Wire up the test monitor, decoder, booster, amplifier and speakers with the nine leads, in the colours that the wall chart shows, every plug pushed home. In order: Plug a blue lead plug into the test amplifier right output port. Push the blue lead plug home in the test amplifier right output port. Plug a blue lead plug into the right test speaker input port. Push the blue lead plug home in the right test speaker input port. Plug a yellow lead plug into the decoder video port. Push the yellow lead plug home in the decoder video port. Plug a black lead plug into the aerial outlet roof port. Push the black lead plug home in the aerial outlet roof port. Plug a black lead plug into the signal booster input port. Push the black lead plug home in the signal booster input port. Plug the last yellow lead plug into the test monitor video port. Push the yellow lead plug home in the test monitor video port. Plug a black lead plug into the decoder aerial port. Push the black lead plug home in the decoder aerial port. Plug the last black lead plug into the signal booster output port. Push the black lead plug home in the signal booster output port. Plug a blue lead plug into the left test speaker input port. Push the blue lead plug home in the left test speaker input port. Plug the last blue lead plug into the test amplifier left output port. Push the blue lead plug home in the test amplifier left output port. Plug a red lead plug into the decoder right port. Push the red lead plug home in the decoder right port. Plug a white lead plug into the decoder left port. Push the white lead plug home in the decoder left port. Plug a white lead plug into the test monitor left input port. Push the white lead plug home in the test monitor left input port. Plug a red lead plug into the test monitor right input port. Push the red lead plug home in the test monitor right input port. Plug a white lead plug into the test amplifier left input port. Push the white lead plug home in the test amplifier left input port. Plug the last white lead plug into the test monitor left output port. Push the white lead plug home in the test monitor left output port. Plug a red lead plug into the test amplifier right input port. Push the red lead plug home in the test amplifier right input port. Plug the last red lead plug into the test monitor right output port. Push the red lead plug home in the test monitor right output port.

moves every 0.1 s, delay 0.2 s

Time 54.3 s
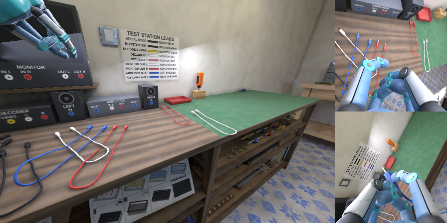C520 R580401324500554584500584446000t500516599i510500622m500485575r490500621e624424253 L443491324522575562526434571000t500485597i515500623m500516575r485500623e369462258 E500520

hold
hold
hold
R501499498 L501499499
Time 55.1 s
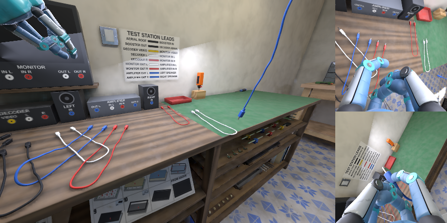C520 R580402323500554584500584446000t500516598i510500622m500485575r490500621e624425253 L443491324522575562526434571000t500485598i515500623m500516575r485500623e369463258 E500520

hold
hold
R500498499
hold
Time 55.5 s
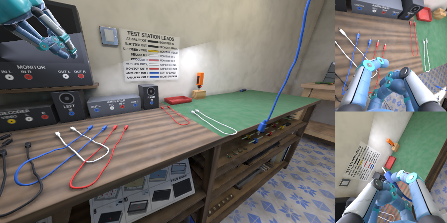C520 R580402323500554584500584446000t500515599i510500622m500484575r490500621e624425253 L443491324522575562526434571000t500485598i515500623m500516575r485500623e369462258 E500520

B500500507
B502500522
R499499499 L499498499 B503500539
B503501551
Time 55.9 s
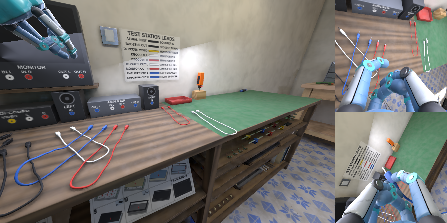C520 R580401323500554584500584446000t500515598i510500622m500485575r490500621e623425255 L443491324522575562526434571000t500485598i515500623m500516574r485500623e368463256 E500520

R499499501 L499499500 B504503559
B505504562
R499499500 B504506556
B503508544
